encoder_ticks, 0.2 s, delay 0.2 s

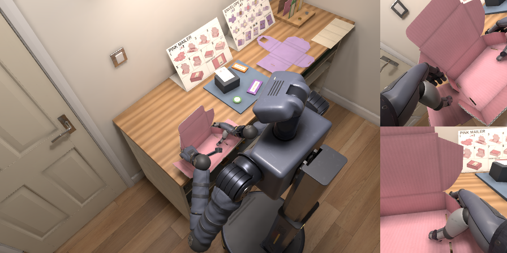R joints 17 39 -69 113 -31 -51 125, 449 -51 842, 36 59 -72, 92 -33 18, 85, tips 20 -3 124, 21 96 126, 4 96 125, -12 97 122, -27 97 106. L joints -2 36 -28 140 7 -78 35, 395 159 930, 14 -2 -99, -97 20 -14, 40, tips 15 -19 124, 21 -75 126, 4 -74 126, -13 -75 122, -27 -77 110. Torso joints 767. Base. Camera -182 535 2184, 48 -33 -82, -68 -73 -11
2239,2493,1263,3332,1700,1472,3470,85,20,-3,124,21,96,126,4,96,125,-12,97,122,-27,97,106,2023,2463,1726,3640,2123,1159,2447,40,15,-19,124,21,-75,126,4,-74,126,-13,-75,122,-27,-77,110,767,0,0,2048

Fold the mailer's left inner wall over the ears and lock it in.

2231,2489,1257,3309,1664,1479,3470,69,-9,1,121,23,93,126,4,96,125,-12,97,122,-27,97,106,1928,2369,1685,3600,1806,1291,2544,40,15,-19,125,21,-75,126,4,-74,126,-13,-75,122,-27,-77,110,767,0,0,2048
